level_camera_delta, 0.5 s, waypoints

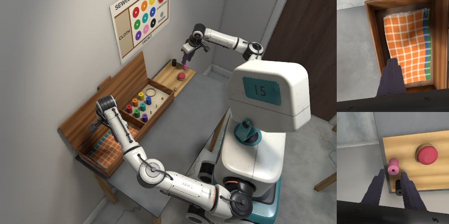R 122 1027 1119, -18 97 19, -75 0 -67, 35. L -220 976 542, 0 100 0, -83 0 55, 0. Base. Camera 1107, 1 81 58, 100 -1 0

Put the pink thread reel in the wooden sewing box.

R499542501500500500500 L500500500 B500500500
